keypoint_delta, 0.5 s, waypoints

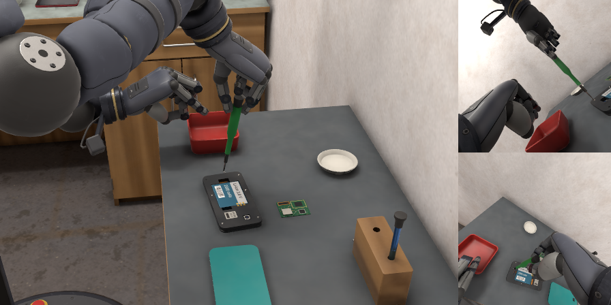R 9 458 817, -15 99 7, 98 14 11, 2, tips 15 35 124, 15 61 125, 7 45 62, -10 43 56, -22 42 51. L -52 526 925, 80 54 26, -55 83 -1, 0, tips 21 -44 80, 18 -46 124, 6 -43 74, -10 -40 66, -22 -39 59. Base. Camera 1489, 0 56 83, 100 1 0

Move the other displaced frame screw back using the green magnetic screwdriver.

R522509477471488517461492517t501511497i502489496m500500500r500499500l501500500 L500500500t500500500i500499501m500500500r500500500 B500500500
